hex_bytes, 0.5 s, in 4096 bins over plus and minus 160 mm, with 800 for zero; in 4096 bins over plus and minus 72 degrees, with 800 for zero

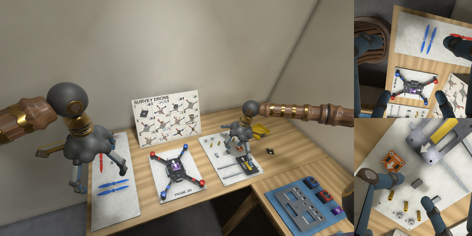R 388 782 632, 0 100 -1, -94 0 -34, 53, tips 0 -36 179, 143 0 160, 0 36 179, -146 0 158. L -240 532 318, 0 100 0, -97 0 23, 150, tips 0 85 179, 85 0 179, 0 -85 179, -85 0 179. Base. Camera 852, 4 68 74, 100 -6 0

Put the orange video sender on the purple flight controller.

7DA53388A800800800BA78008008008008008008008008008008008007FD7FA7FE8008008003B8800800800800800800800800800800800800800800800
